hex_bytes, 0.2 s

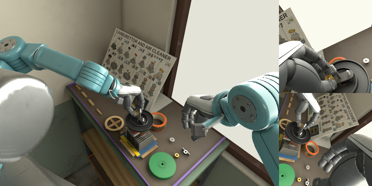R 147 355 283, 0 100 0, -16 0 99, 23, tips 15 28 124, 23 65 125, 7 65 126. L 4 454 438, 22 97 -12, -63 5 -77, 6, tips 17 -37 123, 23 -58 124, 5 -59 124. Base. Camera 620, 2 64 77, 100 -4 0

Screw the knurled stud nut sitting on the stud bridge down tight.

800800800800800800C338008008008008008008008008007F97EF8026EF829C33FFF7F183281B8007E780C7FD7DE80C800800800
